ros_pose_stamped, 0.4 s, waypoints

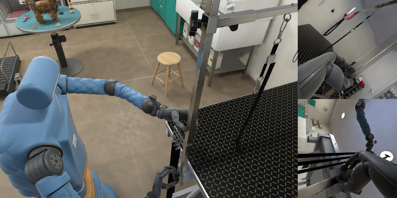R 577 -258 896, 100 6 0, -4 65 76, 51, tips 14 13 123, 27 80 125, 6 82 125, -15 73 121. L 622 -249 1252, 7 -100 1, -100 -7 -1, 23, tips 17 -28 123, 25 -67 125, 6 -67 125, -14 -67 121. Camera 305 -770 1957, 20 71 -68, 96 -28 -1
right_pose: {position: {x: 0.5768, y: -0.2577, z: 0.8962}, orientation: {x: 0.274, y: 0.651, z: 0.315, w: 0.634}}
right_gripper: {position: 0.0511}
right_thumb: {thumb_x: 0.0143, thumb_y: 0.0130, thumb_z: 0.1234}
right_index: {index_x: 0.0265, index_y: 0.0798, index_z: 0.1249}
right_middle: {middle_x: 0.0056, middle_y: 0.0815, middle_z: 0.1252}
right_ring: {ring_x: -0.0149, ring_y: 0.0729, ring_z: 0.1213}
left_pose: {position: {x: 0.6221, y: -0.2495, z: 1.2517}, orientation: {x: 0.511, y: -0.484, z: 0.522, w: 0.482}}
left_gripper: {position: 0.0229}
left_thumb: {thumb_x: 0.0171, thumb_y: -0.0280, thumb_z: 0.1230}
left_index: {index_x: 0.0254, index_y: -0.0674, index_z: 0.1251}
left_middle: {middle_x: 0.0056, middle_y: -0.0673, middle_z: 0.1247}
left_ring: {ring_x: -0.0143, ring_y: -0.0668, ring_z: 0.1214}

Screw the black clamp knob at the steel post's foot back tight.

right_pose: {position: {x: 0.5651, y: -0.2597, z: 0.8959}, orientation: {x: 0.277, y: 0.650, z: 0.316, w: 0.633}}
right_gripper: {position: 0.0709}
right_thumb: {thumb_x: 0.0162, thumb_y: 0.0021, thumb_z: 0.1234}
right_index: {index_x: 0.0277, index_y: 0.0933, index_z: 0.1249}
right_middle: {middle_x: 0.0056, middle_y: 0.0951, middle_z: 0.1243}
right_ring: {ring_x: -0.0161, ring_y: 0.0888, ring_z: 0.1215}
left_pose: {position: {x: 0.6204, y: -0.2391, z: 1.2506}, orientation: {x: 0.512, y: -0.484, z: 0.520, w: 0.483}}
left_gripper: {position: 0.0437}
left_thumb: {thumb_x: 0.0171, thumb_y: -0.0151, thumb_z: 0.1230}
left_index: {index_x: 0.0265, index_y: -0.0808, index_z: 0.1242}
left_middle: {middle_x: 0.0056, middle_y: -0.0809, middle_z: 0.1238}
left_ring: {ring_x: -0.0155, ring_y: -0.0754, ring_z: 0.1205}
